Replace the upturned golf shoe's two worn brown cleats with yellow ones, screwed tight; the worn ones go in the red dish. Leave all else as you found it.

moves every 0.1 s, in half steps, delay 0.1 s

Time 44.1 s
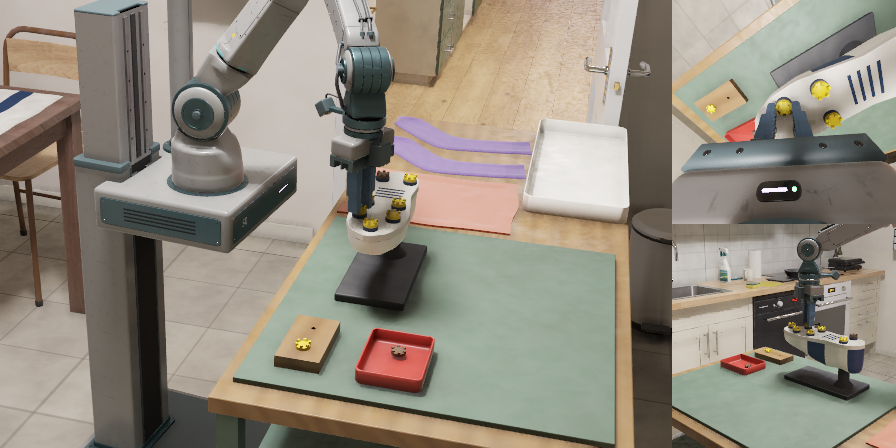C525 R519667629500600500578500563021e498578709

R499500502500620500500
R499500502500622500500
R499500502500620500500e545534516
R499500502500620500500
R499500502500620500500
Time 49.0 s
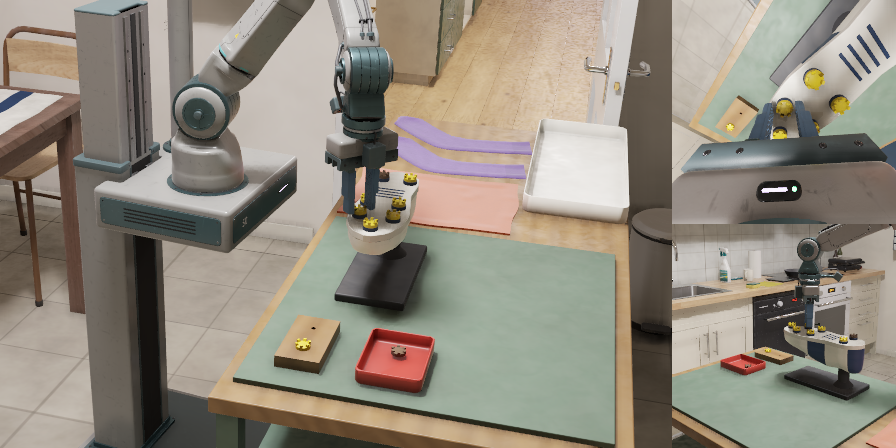C525 R519667629500600500572500569030e496577708

R500498500500380500500e466482480
R498500499502380501500
R500500500500380500500
R501500498500380500500
R500500500500380500500e475492487
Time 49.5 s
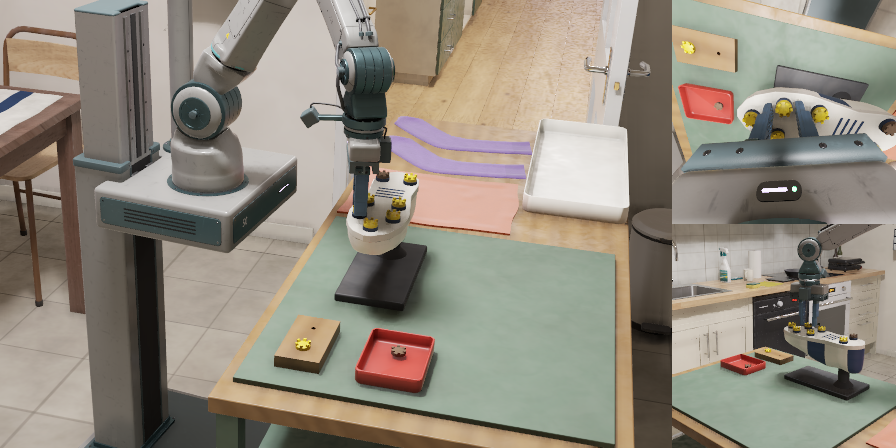C525 R519667629500600500476500597030e487573703

R500500500499378502500
R502500501499378502500
R500498500500380500500
R498500499500384500500
R500500500500406500500
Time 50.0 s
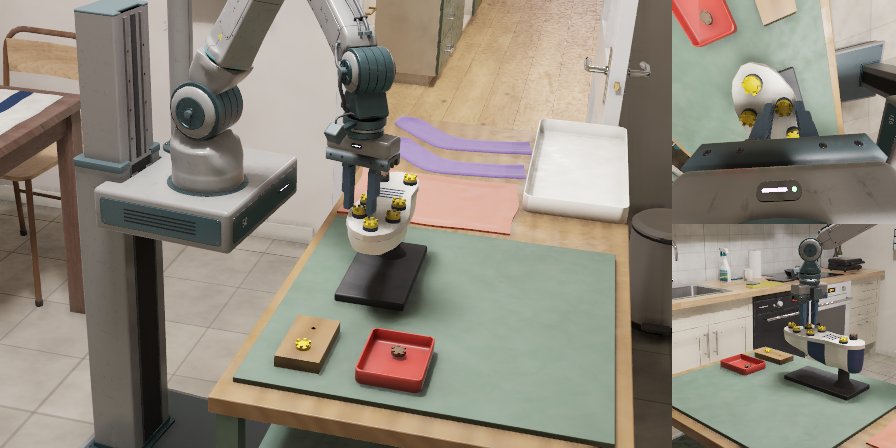C525 R519667629500600500404500528030e481572699

R500500500500432500500e493498496
R500500500500464500500
R500500500500486500500
hold
R500500500500500500470
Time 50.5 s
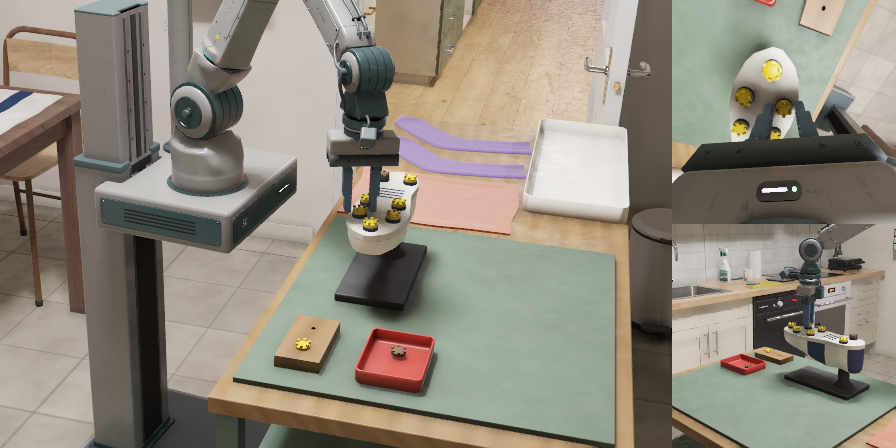C525 R519667629500600500401500486030e480571699

hold
hold
hold
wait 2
R498500501500532500500
R498500501500568500500
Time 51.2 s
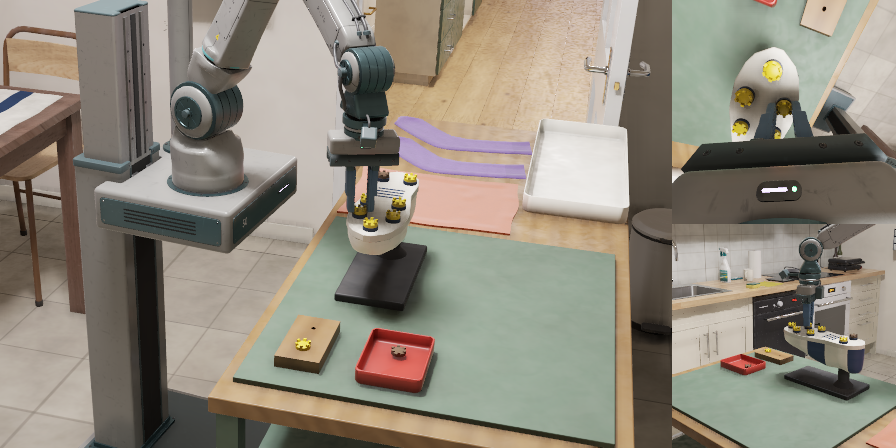C525 R519667629500600500400500493021e480571699

R498500501500598500500
R499500502500612500500
R499500502500620500500e527508514
R499500502501622498500
R500500500501620498500
